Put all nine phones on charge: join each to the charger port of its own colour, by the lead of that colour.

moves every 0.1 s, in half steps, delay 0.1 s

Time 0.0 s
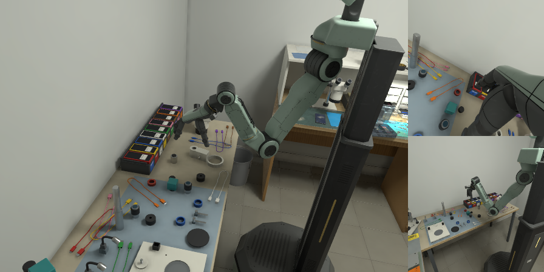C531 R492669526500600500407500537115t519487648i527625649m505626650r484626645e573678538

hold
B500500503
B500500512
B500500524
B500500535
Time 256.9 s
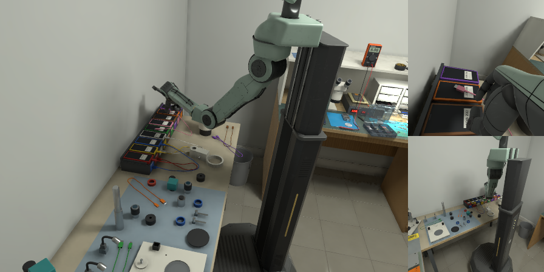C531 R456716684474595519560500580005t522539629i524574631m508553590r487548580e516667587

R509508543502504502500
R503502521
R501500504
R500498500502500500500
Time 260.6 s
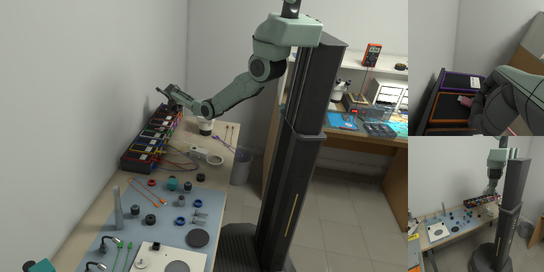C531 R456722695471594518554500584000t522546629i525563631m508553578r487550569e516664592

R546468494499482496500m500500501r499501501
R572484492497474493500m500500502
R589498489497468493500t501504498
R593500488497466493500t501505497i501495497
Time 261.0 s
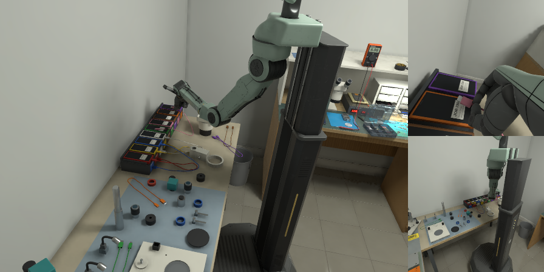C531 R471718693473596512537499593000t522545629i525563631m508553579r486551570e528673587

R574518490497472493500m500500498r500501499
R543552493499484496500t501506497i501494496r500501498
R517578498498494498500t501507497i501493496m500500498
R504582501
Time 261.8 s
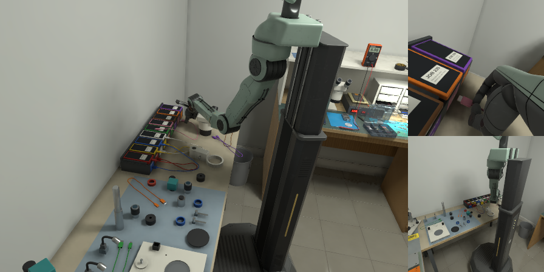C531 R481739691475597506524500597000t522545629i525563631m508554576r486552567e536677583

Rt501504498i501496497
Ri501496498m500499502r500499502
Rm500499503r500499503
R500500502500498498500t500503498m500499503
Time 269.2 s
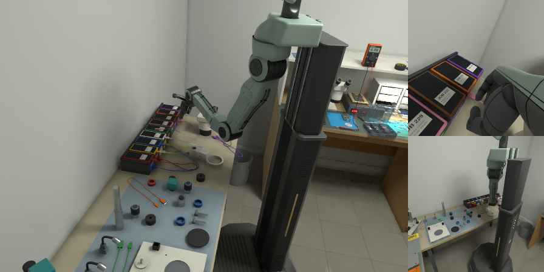C531 R471719672472596501502499600005t522539628i524574631m508552590r486548579e538683572

R476490470499488504500
R489494485500492502500
R497498495
hold
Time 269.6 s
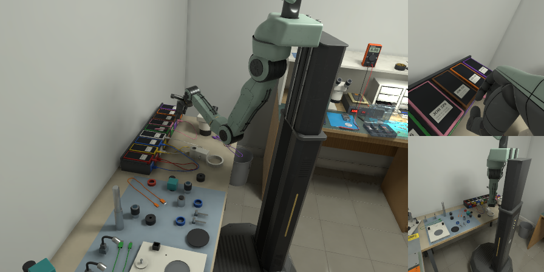C531 R466717667471596499494499600005t522539628i524574631m508552590r486548579e539684570

hold
hold
R500490500e500490502
R500474500e500474500
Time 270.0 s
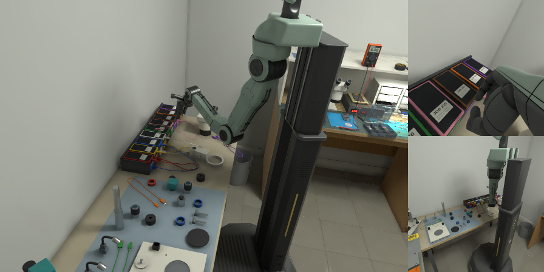C531 R466716667471596499494500600005t522539628i524574631m508552590r486548579e539683570

R500458500e500460502
R500450500e498456502
R500448500e498456502
R500454500e500458502
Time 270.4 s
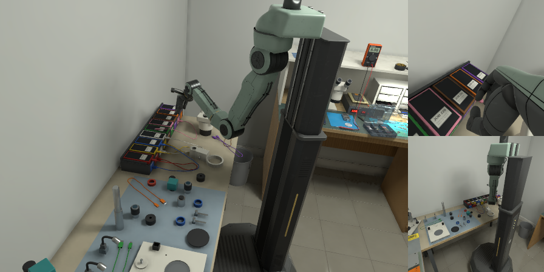C531 R466705667471596499494499600005t522539628i524574631m508552590r486548579e539674570

R500466500e500460500
R500484498e502470498
hold
hold
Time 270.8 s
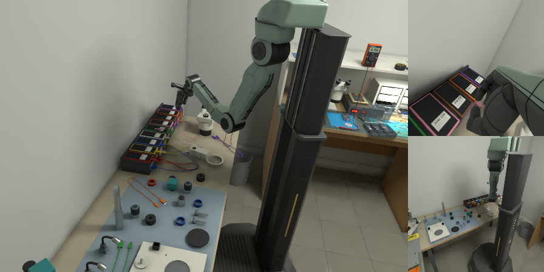C531 R466701667471596498494500600005t522539628i524574631m508552590r486548579e539668570

hold
hold
R494504490500496502500
R484512478500488502500
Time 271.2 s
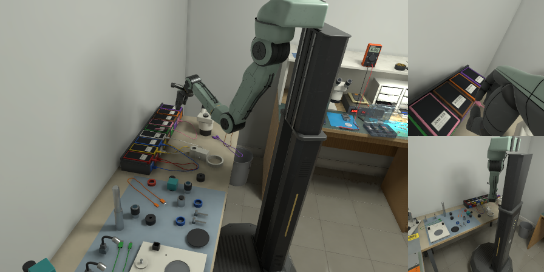C531 R466701666470596498492500600005t522539628i524574631m508552590r486548579e539668570

R474520461499482504500
R466528449499476504500
R460534442499474506500
R457540437497478505500
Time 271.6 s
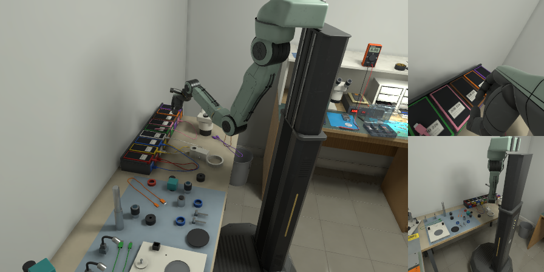C531 R459707655469595492476500597005t522539628i524574631m508552590r486548579e541670565

R460540442499484504500
R466540449500490502500
R475530464
R485520476
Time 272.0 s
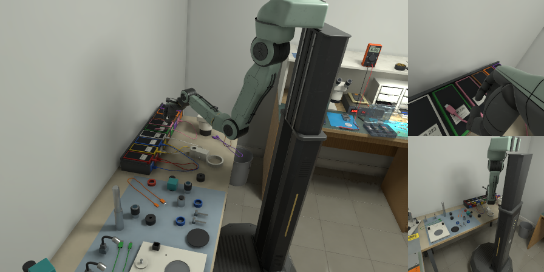C531 R451715644468594489468500595005t522539628i524574631m508552590r486548579e542671561

R492510488
R498502498
hold
hold
R498502498500504500500
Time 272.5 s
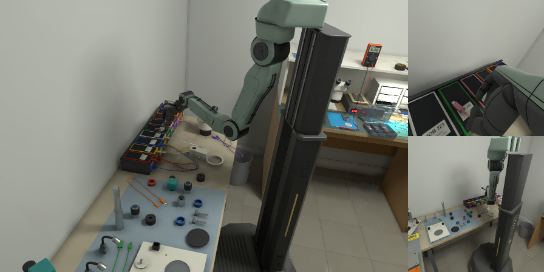C531 R450717643468594489468500595005t522539628i524574631m508552590r486548579e542671560

R495506495500512500500
R490510491500518500500
R488514489500524502500
R489514487500524500500
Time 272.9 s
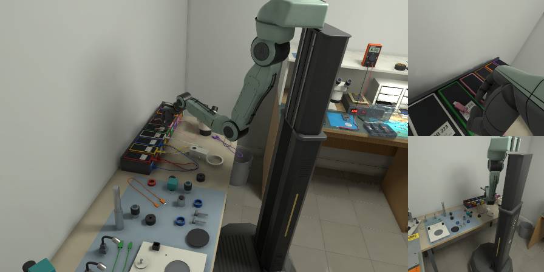C531 R448719641466594493481500598005t522539628i524574631m508552590r486548579e541671558

R490514490500522500500
R491516494502516500500
R495522495500508500500
R498522498
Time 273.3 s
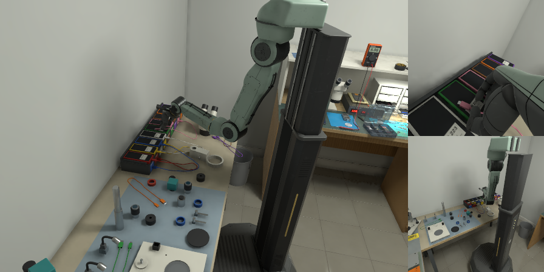C531 R446723639466594497493500600005t522539628i524574631m508552590r486548579e540671557

R500518500
R502510500
hold
R500502500
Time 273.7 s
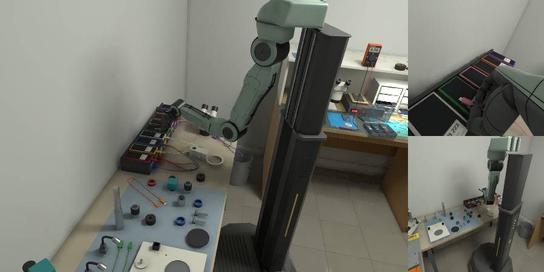C531 R447725640466594497493500600005t522539628i524574631m508552590r486548579e540671557

hold
Ri500498500
Rt500504500i501495500
Rt500504501
Ri501495500
Rt500503500i500495500
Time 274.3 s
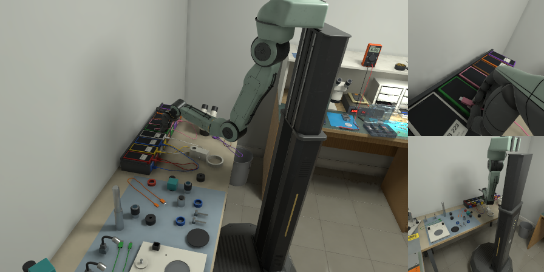C531 R446725640466594497493500600000t523542628i525570631m508552590r486548579e539671557

Ri500495500
Rt499503500i500495500
R500500500t499503501
Rt499503501
